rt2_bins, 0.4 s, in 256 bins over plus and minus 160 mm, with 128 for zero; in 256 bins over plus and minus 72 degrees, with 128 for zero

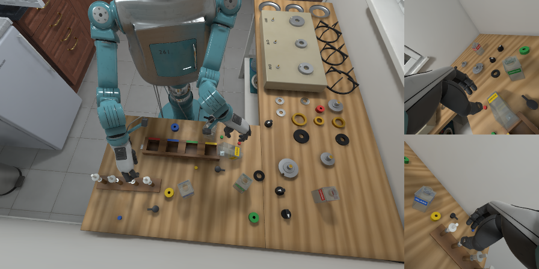R 606 -215 192, 0 0 -100, 99 -10 0, 30, tips 15 24 124, 24 69 125, 6 69 125. L 549 177 186, 0 0 -100, -36 -93 0, 30, tips 15 -24 124, 24 -69 125, 6 -70 125. Base. Camera 843 -16 893, -42 9 -90, 19 98 1

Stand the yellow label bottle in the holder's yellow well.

0 128 128 128 128 128 128 175 128 128 128 128 128 128 128 128 128 128 128 128 128 128 128 174 128 128 128 128 128 128 128 128 128 122 128 117
